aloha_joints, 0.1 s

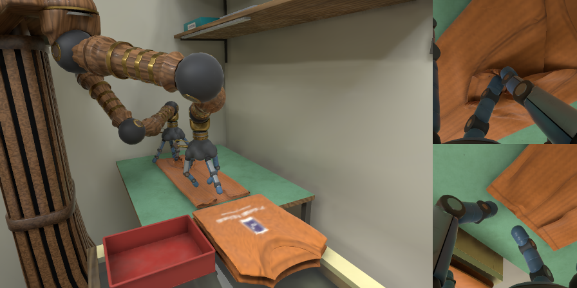R joints 62 83 -120 130 64 -73 72, 467 -253 928, 0 -1 -100, 100 3 0, 36, tips 0 -28 179, 146 0 157, 0 28 179, -146 0 157. L joints -68 49 106 120 -46 -98 -140, 509 267 872, 0 0 -100, -8 100 0, 0, tips 0 5 181, 124 0 174, 0 -14 182, -122 0 175. Torso joints 450. Base. Camera 88 -1196 1377, 41 87 -28, 90 -43 -3
[-1.186, 0.849, 1.852, 2.088, -0.811, -1.716, -2.436, 0.00, 0.000, 0.005, 0.181, 0.124, 0.000, 0.174, 0.000, -0.014, 0.182, -0.122, 0.000, 0.175, 1.077, 1.448, -2.091, 2.269, 1.122, -1.274, 1.263, 0.18, 0.000, -0.028, 0.179, 0.146, 0.000, 0.157, 0.000, 0.028, 0.179, -0.146, 0.000, 0.157, 0.450, 0.000, 0.000, 0.000]

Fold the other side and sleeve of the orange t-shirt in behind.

[-1.183, 0.848, 1.849, 2.084, -0.811, -1.716, -2.434, 0.00, 0.000, -0.016, 0.170, 0.129, 0.000, 0.170, 0.000, 0.017, 0.162, -0.122, 0.000, 0.175, 1.077, 1.448, -2.091, 2.269, 1.122, -1.274, 1.263, 0.18, 0.000, -0.027, 0.179, 0.146, 0.000, 0.157, 0.000, 0.028, 0.179, -0.146, 0.000, 0.157, 0.450, 0.000, 0.000, 0.000]
